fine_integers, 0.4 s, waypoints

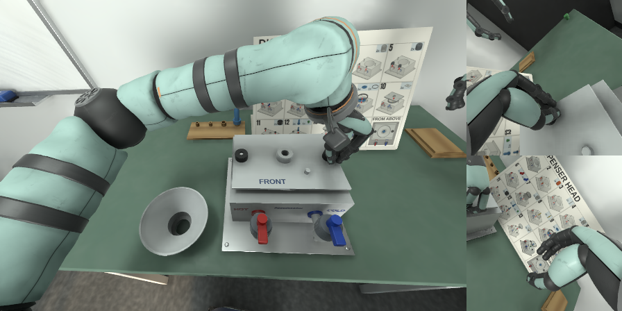R 530 -310 221, 0 0 -100, 91 42 0, 31, tips 13 17 104, 20 61 105, 6 61 105. L 496 -138 132, -1 0 -100, -36 93 0, 7, tips 18 -28 103, 20 -45 106, 7 -51 104. Base. Camera 260 12 386, 65 14 -75, 15 -99 -6
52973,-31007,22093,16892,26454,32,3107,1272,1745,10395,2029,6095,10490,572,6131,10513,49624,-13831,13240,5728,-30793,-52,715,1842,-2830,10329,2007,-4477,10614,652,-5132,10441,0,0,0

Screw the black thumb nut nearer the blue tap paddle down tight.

52998,-30987,22075,16893,26457,18,3108,1283,1753,10397,2030,6076,10487,574,6124,10517,50385,-13169,13316,11030,-29356,-13,1013,1846,-2570,10349,2037,-4811,10620,688,-5396,10439,-10,-10,-4
